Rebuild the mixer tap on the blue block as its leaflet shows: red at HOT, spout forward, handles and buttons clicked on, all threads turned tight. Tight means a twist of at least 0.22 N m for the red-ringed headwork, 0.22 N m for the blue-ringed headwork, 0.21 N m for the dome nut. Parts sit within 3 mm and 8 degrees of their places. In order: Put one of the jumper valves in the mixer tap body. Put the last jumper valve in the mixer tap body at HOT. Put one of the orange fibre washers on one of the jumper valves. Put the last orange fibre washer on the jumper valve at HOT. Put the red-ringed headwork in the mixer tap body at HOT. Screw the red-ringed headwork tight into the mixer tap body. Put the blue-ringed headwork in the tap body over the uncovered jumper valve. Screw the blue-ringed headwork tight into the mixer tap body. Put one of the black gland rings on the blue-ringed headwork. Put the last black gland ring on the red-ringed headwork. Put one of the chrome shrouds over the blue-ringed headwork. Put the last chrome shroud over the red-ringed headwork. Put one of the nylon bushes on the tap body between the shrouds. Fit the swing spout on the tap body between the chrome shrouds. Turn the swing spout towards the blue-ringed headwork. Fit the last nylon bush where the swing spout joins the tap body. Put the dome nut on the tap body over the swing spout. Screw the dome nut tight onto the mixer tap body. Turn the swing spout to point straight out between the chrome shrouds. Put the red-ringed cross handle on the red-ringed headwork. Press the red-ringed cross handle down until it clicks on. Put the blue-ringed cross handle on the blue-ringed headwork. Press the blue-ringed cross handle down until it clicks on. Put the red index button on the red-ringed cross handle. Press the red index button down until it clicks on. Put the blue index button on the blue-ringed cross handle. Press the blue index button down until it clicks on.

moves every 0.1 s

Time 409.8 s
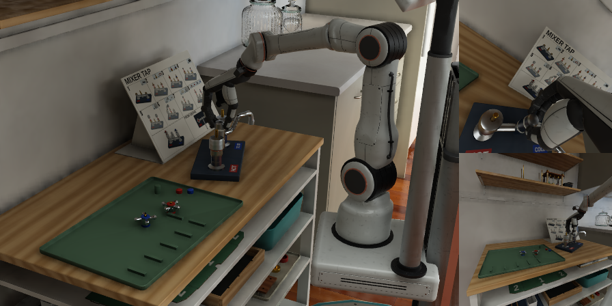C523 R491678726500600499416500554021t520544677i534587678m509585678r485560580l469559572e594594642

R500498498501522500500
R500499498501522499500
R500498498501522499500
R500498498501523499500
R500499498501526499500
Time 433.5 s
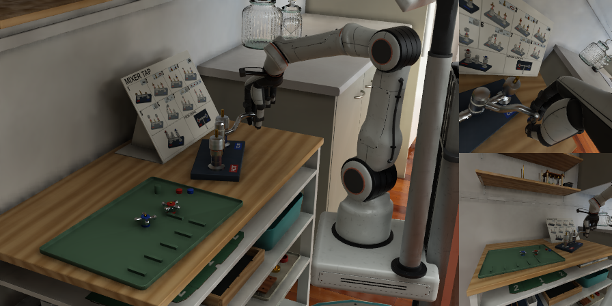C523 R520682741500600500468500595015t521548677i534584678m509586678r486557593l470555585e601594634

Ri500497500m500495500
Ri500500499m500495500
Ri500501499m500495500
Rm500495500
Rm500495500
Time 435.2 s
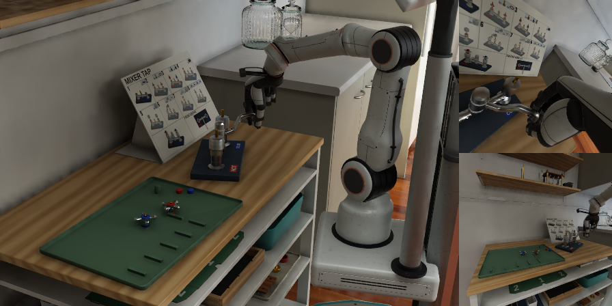C523 R520682741500600500468500595006t521550676i534583678m508574676r486558582l469558574e601594634

Rt502524492i498487495m500494497r499502498l500501498
Rt502526491i497485495m500493497l500501499
Rr499502499
Rr500502499
Rt502526490i497485494
hold
R501500498500502500500
R502500494500506500500
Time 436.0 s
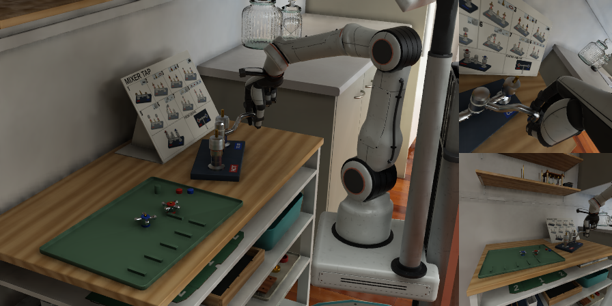C523 R520682740499600500470499595006t521551676i534583678m508574677r486561579l469559572e601594634

R503500491500508500500t501519494i498488496m501497499
R504500490500508499500m501497498
R504500490499508499500t502520493i497485495m500494497
R504500489499509499500t502520492i496481493m499491495
R503501490499507500500t503520492i495479492m499489494
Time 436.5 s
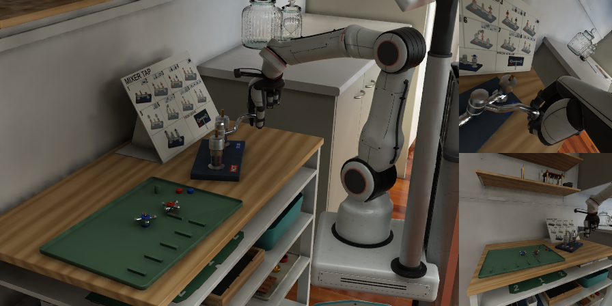C523 R522682737499600501485499599001t520557674i536588679m508572676r486561579l469559572e603595632

R502501493t504517493m500494497
R502501495499501499500m500496498
Rt504516494i495478492
R501501497i495479493
R501501496499502499500t505516494i495478492m500497499
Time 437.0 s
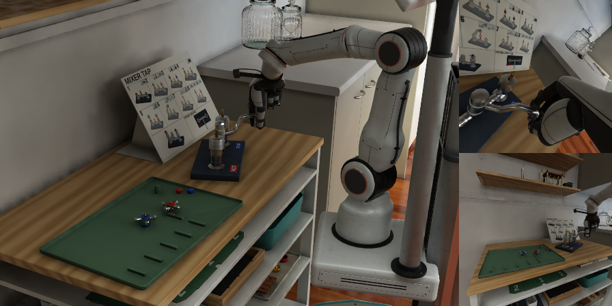C523 R522682736499600501487499599001t519557674i535588679m508572675r486561579l469559572e604595632

R502501493499504499500i495476491
R503501490499506500500
R503501488499507500500
R502501490499506499500
hold
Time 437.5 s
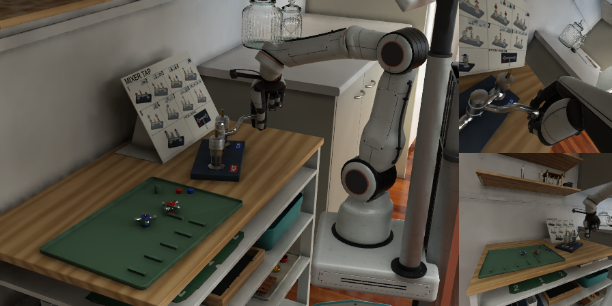C523 R523682733499600501498499600001t520557674i537588679m508572676r486561579l469559572e605595632

hold
R501501496
Ri493475491
R501501495499501500500
R502500492499504500500t506516494i494476491m501498499
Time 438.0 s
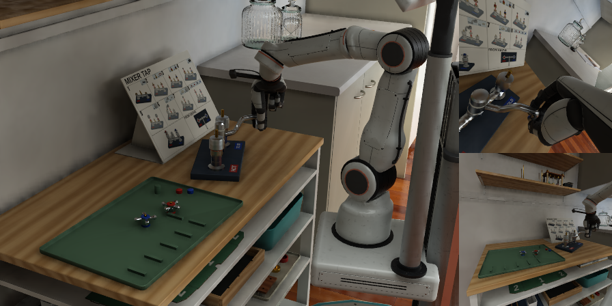C523 R523682732499600501499499600001t520557674i535588679m508571676r486561579l469559572e605595632

R502500490499506500500i495477491
R502501489499507499500
R501501490499506499500
hold
hold
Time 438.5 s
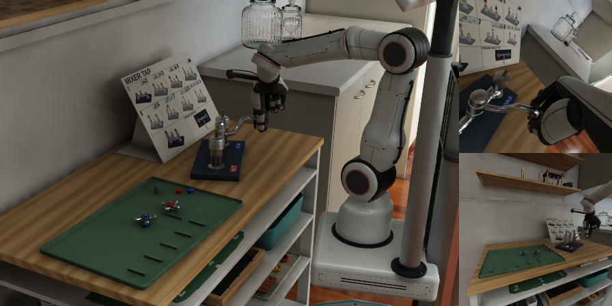C523 R524682729499600501508499600001t520558674i536589679m509572676r486561579l469559572e606595632

hold
R501500493499503500500t506515495i494475491
R501500490499506500500
R500501488499507499500
R500501489499507499500
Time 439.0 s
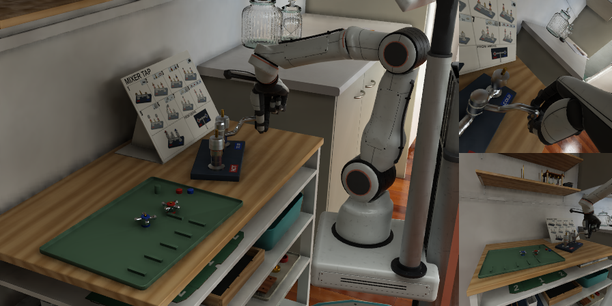C523 R524682727499600502516499599002t521558674i535590679m509573676r486561579l469559572e606595632

R500501491
Rm500498500
hold
hold
R500501493499504500500
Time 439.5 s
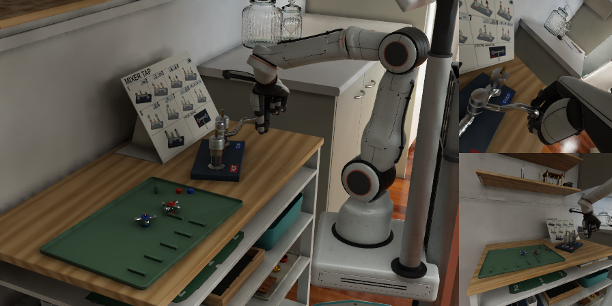C523 R524682725499600501518499598002t521557675i535589679m509572676r486561579l469559572e606595633

R500501490499506500500
R499501489499507499500
R499501489499507499500
hold
R500501494498502500500t507514495
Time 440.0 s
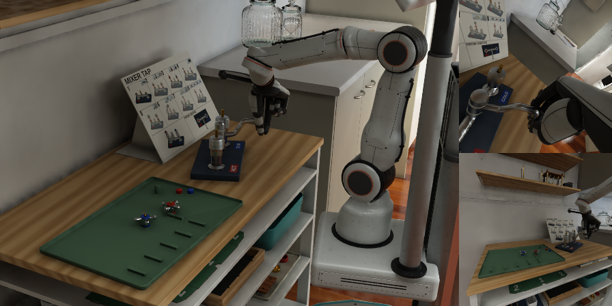C523 R524682722499600502528498596002t521558674i535590679m509573677r486561579l469559572e605595634

hold
hold
R499501493499503500500
R498501490499506500500
R498501489499507499500
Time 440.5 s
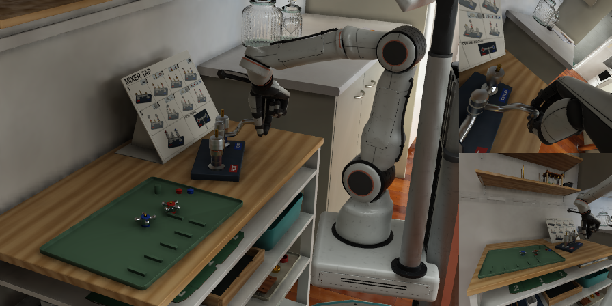C523 R524682720499600501533499594002t521558675i535590679m509573677r486561579l469559572e605595635

R498501489499507499500
R498501491
Ri495474491m500498499
Rt505513495
Rt505512495
R500501495
R500501498499497500500
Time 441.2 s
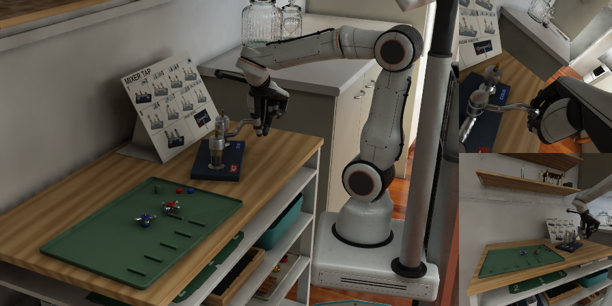C523 R523682719500600502538499593002t523559674i536591680m509574677r486561579l469559572e603594636

R501501502499494500500t504512496
R501501505499493500500
R501501506499493500500i494473490
R501501504499495500500t504514495i494472490
R500501502500498500500i494473489m500501500
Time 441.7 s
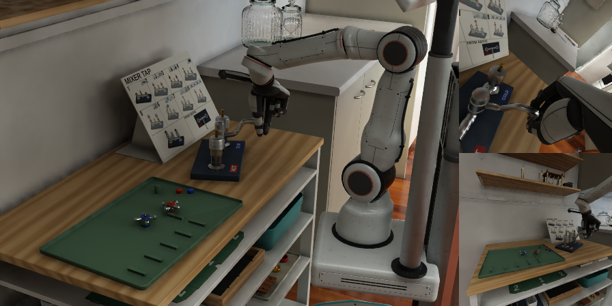C523 R524682722500600500527500596002t523556675i535587679m508571676r486561579l469559572e605595634

Rt503516494i495474490
Rt503517494i495476491m500503502
Rt502513495i496483494m501503501
Rt501505498i498494498m500501500
Rt500499500i500501500
Rt500499500i500501500m500502500
Rt500498500i499502500m500503500
R500500500500499500500t500498500i499502500m500504501
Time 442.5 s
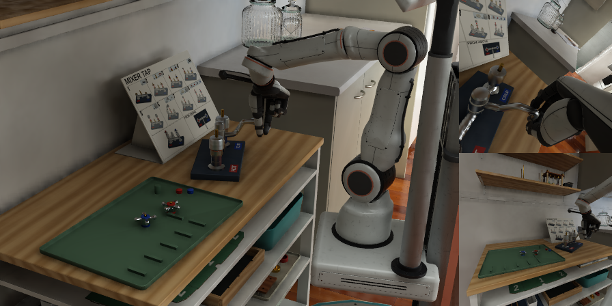C523 R524682722500600501527499596006t523552676i535589679m508570675r486561579l469559572e605595634

R499499500t500494500i499505499m500510501r500499502l500499502
R499493501t499488501i499509499m501524503
R499487501t499487501i499509499m501529502r500497508l501497507
R500483500500501500500i500504500m501526502r500498506l501499504
R500483500i500498500m500506501r500496506l501498507
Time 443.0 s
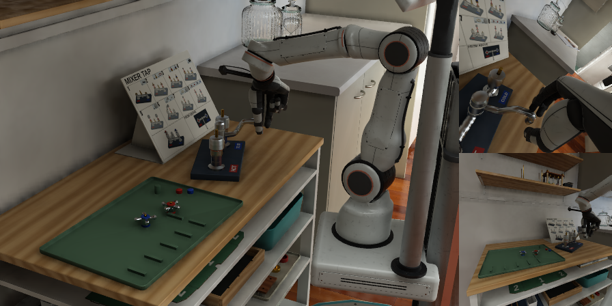C523 R524677722500600501527499596040t522539676i534599678m509601677r486558586l469557578e606595634

R500489500t500498500i500497500m500496500r500498505l501499506
R500496500m500493500
Rm500496500r500500503
Rr500501502l501500501
Rr500501502
Rt499494502i499508502m500495497
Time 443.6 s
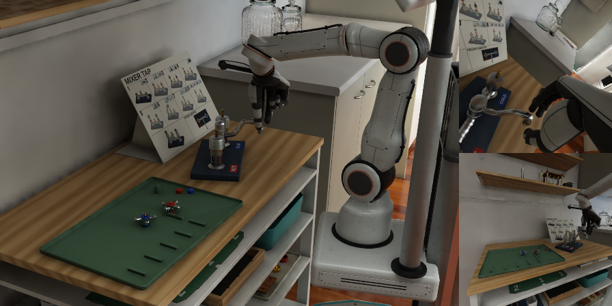C523 R524674722500600501527499596038t522537676i534596678m509596678r486557593l470556584e606595633

Rt499479503i496525503m498477480
Rt499461501i495541501m499465453
Rt501458498i491539497m501474439
Rt501468496i492526495m502490453r500500501
Ri494511496m501499480
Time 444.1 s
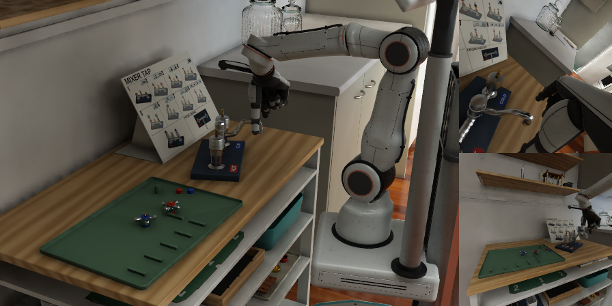C523 R524674722500600501527499596091t521490677i524645678m509561613r486557593l470556584e606595633

Rm500500493
Rm500501496
hold
hold
R498490498500498500500t500510501i500496500
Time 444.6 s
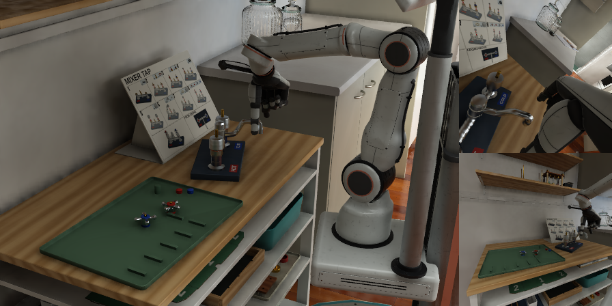C523 R524674722500600501527499596097t522484675i522643678m509562605r486557594l470555584e606595633

R492481495500496500500t500516501i500490500
R481481488500491500500t500515501
R470488482499485500500t500512500i500494498
R465494478499482500500t499513500i499493499
R464498475499481500500t499513500i499488500
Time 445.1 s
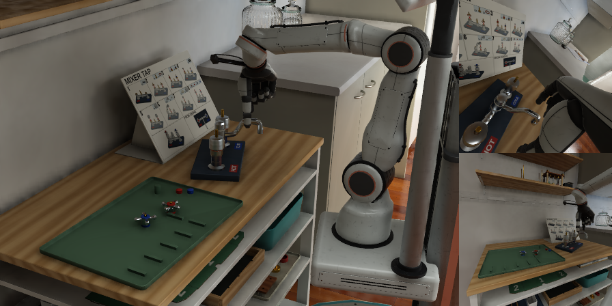C523 R512667714500600501507499600068t521506677i522630678m509562605r486557594l470555584e607595635

R467501475500481501500t500512500i500487500
R469503475499481501500t501510499i500488500
R471504474499481501500t500509494i500488492
R472505474499482502500t500509488i500488486
R473505474499482502500t500508486i502488480
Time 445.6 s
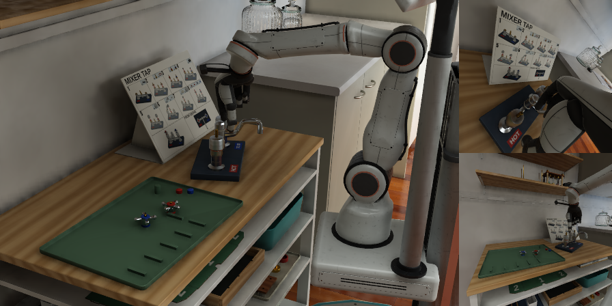C523 R496669700501600501472499596039t521524671i521607670m509562605r486557594l470555584e607595637

R475506474499481501500t500504491i502490486
R476506474499481501500t501505489i501497493
R476507473499482502500t502508493i500497499
R477508473499482502500t501504498i501497499r500500499
R479508473499481501500t501511499i502487495m500500497r500501497l500500498
